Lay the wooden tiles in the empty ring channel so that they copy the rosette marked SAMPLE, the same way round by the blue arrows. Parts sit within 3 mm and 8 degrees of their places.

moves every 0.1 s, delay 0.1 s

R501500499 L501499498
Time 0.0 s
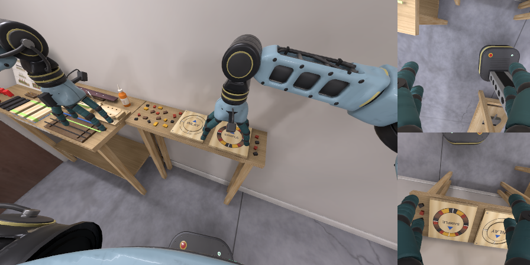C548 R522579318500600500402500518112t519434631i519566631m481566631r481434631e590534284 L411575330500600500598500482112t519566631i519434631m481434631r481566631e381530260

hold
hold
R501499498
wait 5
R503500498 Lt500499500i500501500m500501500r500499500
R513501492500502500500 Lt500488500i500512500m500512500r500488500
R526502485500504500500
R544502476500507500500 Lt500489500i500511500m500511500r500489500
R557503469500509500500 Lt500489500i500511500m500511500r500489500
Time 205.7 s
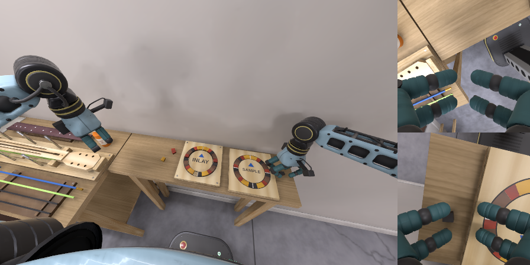C548 R587629307500598480400499495028t519478609i519522609m481522609r481478609e622555253 L422587316500600500577500437013t519515609i519485609m481485609r481515609e376552259

hold
hold
hold
R500500499
hold
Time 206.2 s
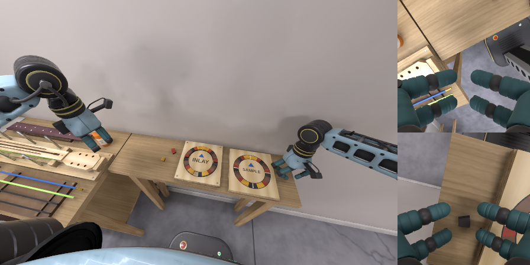C548 R591630307502598480400500493028t519478609i519522609m481522609r481478609e623555252 L422587316500600500577500437013t519515609i519485609m481485609r481515609e376552259

R500504499t500505500i500495500m500495500r500505500
R500512498
R500516498t500505500m500495500
R501515498t500505500i500495500m500495500r500505500
R500510499t500505500i500495500m500495500r500505500
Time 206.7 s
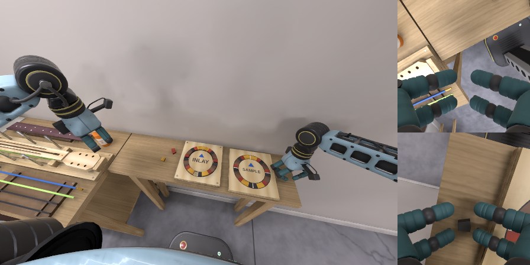C548 R591634306502598479400500493018t519484609i519518609m481517609r481482609e622556253 L422587316500600500577500437013t519515609i519485609m481485609r481515609e376552259

R500505499t500505500m500495500
Rt500505500i500495500m500495500r500505500
Rt500505500i500495500m500495500r500505500
Rt500505500m500501500r500499500
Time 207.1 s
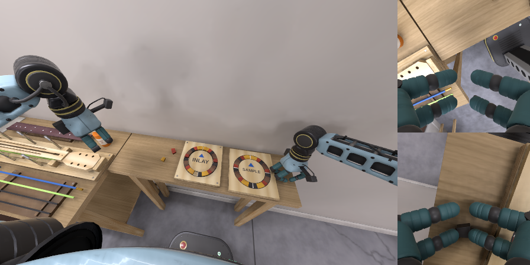C548 R591636306502598480400500493006t519490609i519512609m481513609r481487609e622557253 L422587316500600500577500437013t519515609i519485609m481485609r481515609e376552259

Rt500505500i500495500r500499500
Ri500495501
Ri500495500
R500499499t500500499i500499499m500498499r500501499
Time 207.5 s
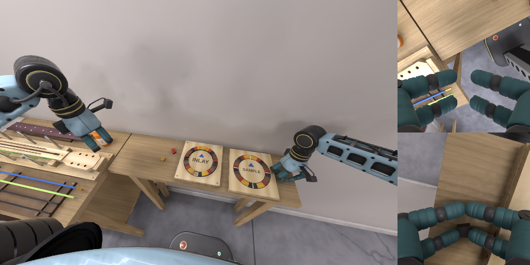C548 R591636306502598480400500493000t519494609i519508610m481513609r481486609e622557253 L422587316500600500577500437013t519515609i519485609m481485609r481515609e376552259

R500497499t500501499i500499498m500497499r500503499
R497491499500498500500t500502499
R491481499500496500500t500502499i500498498
R481475498500492500500m500498499
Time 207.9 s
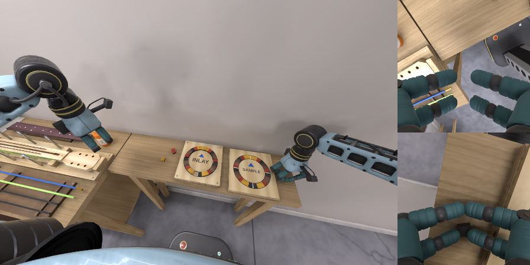C548 R590635306502598480400500492000t519495609i519508609m481512609r481488609e622556253 L422587316499600500577500437013t519515609i519485609m481485609r481515609e376552259

R468474498500488500500
R454480499499483500500e488493524
R442488500499478500500e481495534
R435495500499475500500e474497541
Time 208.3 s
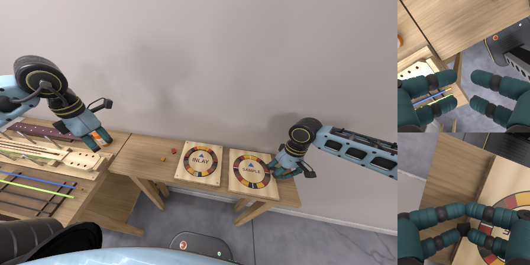C548 R578627307505598480403501477000t519495609i519508609m481512609r481488609e619554260 L422587316499600500577500437013t519515609i519485609m481485609r481515609e376552259

R431498500500474501500e468501543
R430499499500474501500e464500543
R430500499500474501500
R430500500500473501500
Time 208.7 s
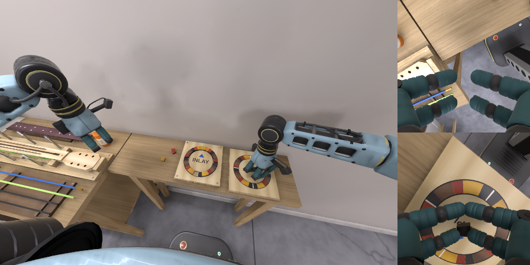C548 R555626307511598482415500448000t519495609i519508609m481512609r481488609e607554275 L422587316499600500577500437013t519515609i519485609m481485609r481515609e376552259

R430500500500473501500
R429500501500473501500
R429500501501473501500t500501499i500499499
R431500501501474501500e439502524
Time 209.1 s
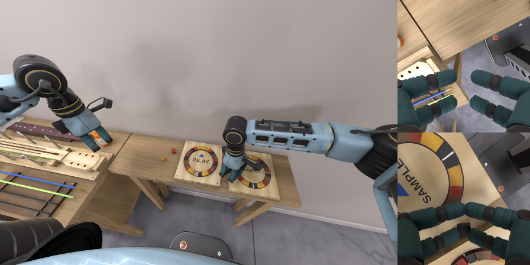C548 R531626308517598486436500423000t519495609i519508609m481512609r481488609e587555287 L422586316499600500577500437013t519515609i519485609m481485609r481515609e376552259

R434502501501476501500e440501518
R443505500501479501500
R455508500501483501500
R471508500501489501500
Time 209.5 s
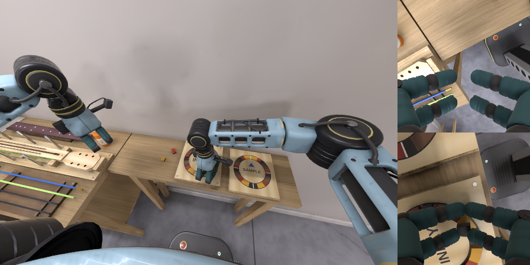C548 R509627308520598491460500408000t519495609i519508609m481512609r481488609e568557293 L423587315499600500577500437013t519515609i519485609m481485609r481515609e377552259

R485506500500494501500
hold
hold
R501500500501500501500
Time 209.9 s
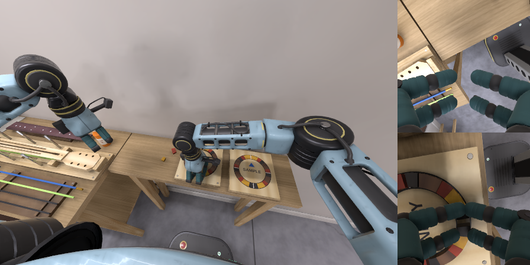C548 R503629309520598493467500406000t519495609i519508609m481512609r481488609e564558293 L423586315500600500577500437013t519515609i519485609m481485609r481515609e376552259

hold
hold
hold
hold
R502499499
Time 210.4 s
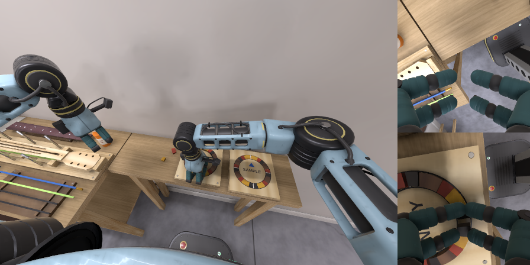C548 R503629309520598493467500406000t519495609i519508609m481512609r481488609e564558293 L423586316500600500577500437013t519515609i519485609m481485609r481515609e376552259

hold
hold
hold
R501501498
R501502497500501500500
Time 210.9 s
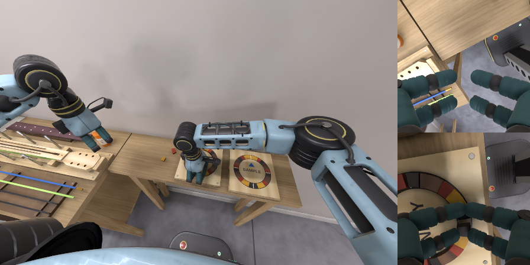C548 R503629309520598493467500406000t519495609i519508609m481512609r481488609e565558293 L423586316500600500577500437013t519515609i519485609m481485609r481515609e376552259

R501504497
R500505498
R500505498
R501505499
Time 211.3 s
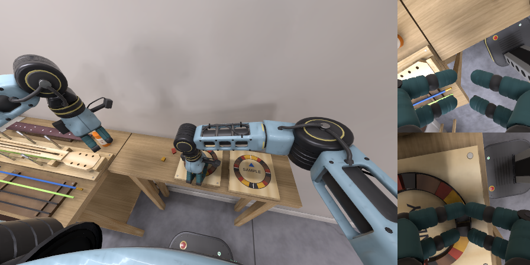C548 R503631308520598493466500406000t519495609i519508609m481512609r481488609e564559293 L423586316500600500577500437013t519515609i519485609m481485609r481515609e376552259

R501503500
R502502501
R501501499i500498499
R500501498
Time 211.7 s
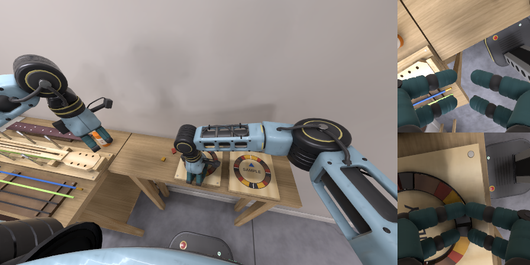C548 R503632309520598493466500406000t519495609i519508609m481512609r481488609e564559293 L423586316500600500577500437013t519515609i519485609m481485609r481515609e376552259

R500502498
R501501499
hold
R501500499
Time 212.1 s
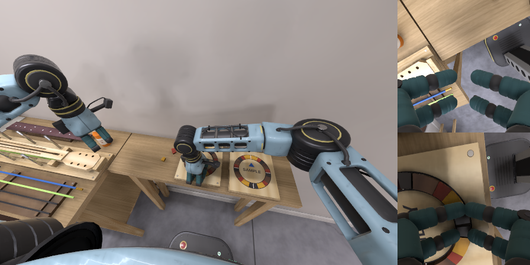C548 R503632309520598493466500406000t519495609i519508609m481512609r481488609e564560293 L423586316500600500577500437013t519515609i519485609m481485609r481515609e376552259

hold
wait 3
Rt500500499i500499499
R501498499t500492505i500507504m500505504r500495504
R501496499t500479509i500520509m500517509r500483509
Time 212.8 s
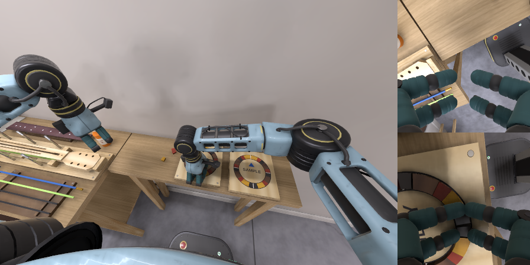C548 R503632309520598493466500406000t519493609i519509609m481512609r481487609e564560293 L423586316500600500577500437013t519515609i519485609m481485609r481515609e376552259

R501492498t500472510i500528510m500524510r500476510
R500484495t500475507i500524508m500522508r500479508
R502474491
R512461489500502501500
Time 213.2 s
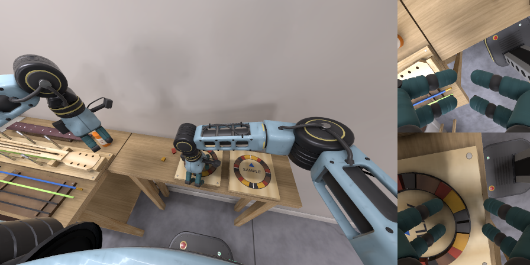C548 R503627307519598493466500406055t519464620i519535620m481536619r481465620e565557293 L423586315500600500577500437013t519515609i519485609m481485609r481515609e376552259

R526451488500505501500e533474496 Le500499501
R544446484500508502500e550470490
R558444481501511503500i500501500r500499500
R566443479501512503500
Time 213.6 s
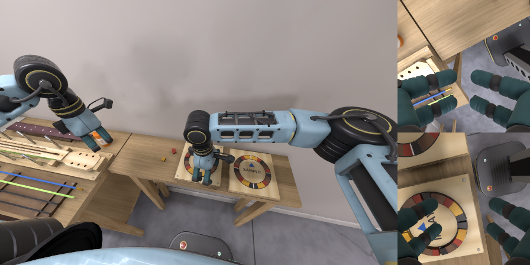C548 R516610303516599493459501409059t519462620i519537620m481538620r481463620e582548290 L423587315500600500577500437013t519515609i519485609m481485609r481515609e377552258

R569443478501513503500
R569445477500513502500
R568449477500513502500
R568465477500513502500e555493444
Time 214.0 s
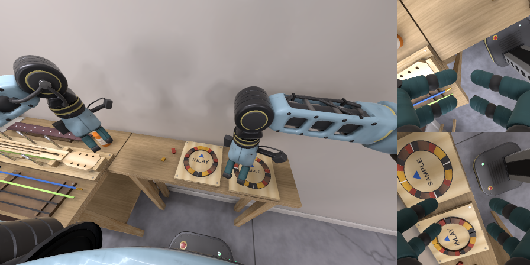C548 R538591296510599494445500416060t519462620i519538620m481538620r481462620e605542275 L422587316500600500577500437013t519515609i519485609m481485609r481515609e376552258

R568483478501513502500e552501437
R568495478501513501500
R568499478501513501500
R568500477501512502500
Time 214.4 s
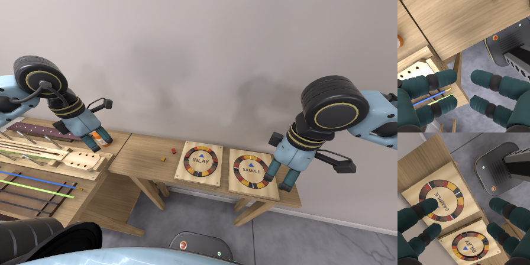C548 R561587289506600495433500426060t519462620i519538620m481538620r481462620e622544251 L422587316500600500577500437013t519515609i519485609m481485609r481515609e376552259

R568501477501512502500
R568501478502513501500
R567501478502513501500
R567501478502513501500
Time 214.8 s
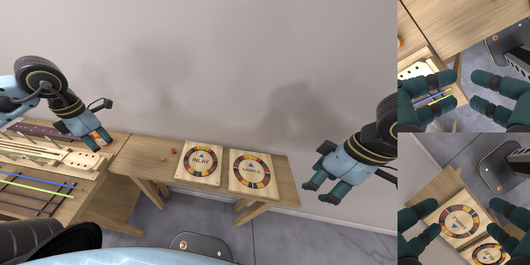C548 R584587282502600497423499437060t519462620i519538620m481538620r481462620e628550224 L422587316500600500577500437013t519515609i519485609m481485609r481515609e376552259

R566501478502513501500
R558501481502511500500e491511450
R546500485502509500500e491510465
R528500490
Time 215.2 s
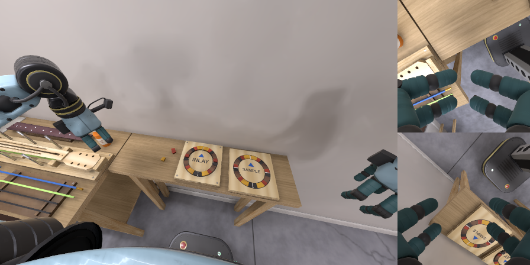C548 R604587276499600500415499447060t519462620i519538620m481538620r481462620e625553205 L422586316500600500577500437013t519515609i519485609m481485609r481515609e376552260

hold
hold
hold
hold
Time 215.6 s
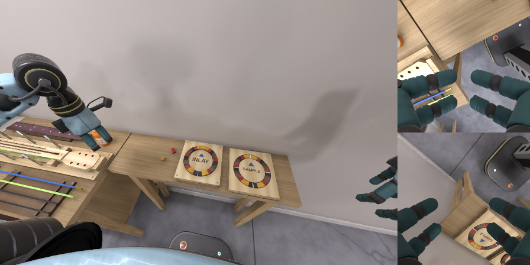C548 R608586274500600500414500449060t519462620i519538620m481538620r481462620e625553203 L422586316500600500577500437013t519515609i519485609m481485609r481515609e376552259

hold
hold
hold
hold
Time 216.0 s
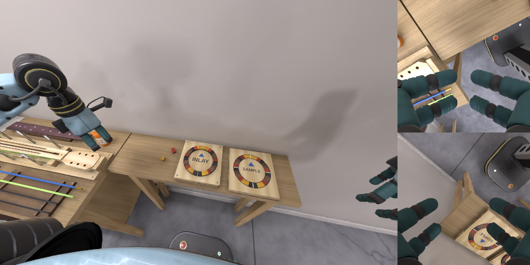C548 R608586274500600500414500449060t519462620i519538620m481538620r481462620e625553203 L422586316499600500577500437013t519515609i519485609m481485609r481515609e376552259

hold
hold
hold
hold
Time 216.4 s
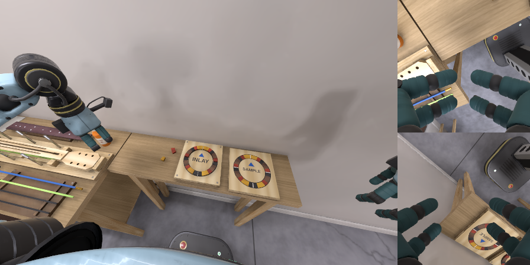C548 R608586274500600500414500449060t519462620i519538620m481538620r481462620e625553203 L422586316499600500577500437013t519515609i519485609m481485609r481515609e376552259

done
